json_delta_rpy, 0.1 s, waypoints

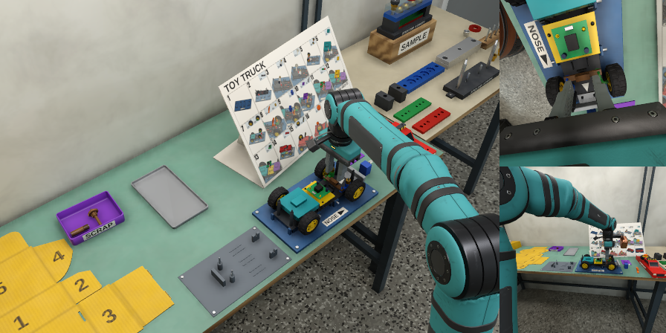R 708 -176 85, 1 0 -100, 98 21 1, 32. Camera -89 504 1098, 64 -33 -70, -47 -88 -1

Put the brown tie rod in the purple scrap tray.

{"arm": {"position": {"x": 0.8, "y": -2.7, "z": -22.0}, "rotation": {"roll": 0.2, "pitch": 0.2, "yaw": 0.3}}}
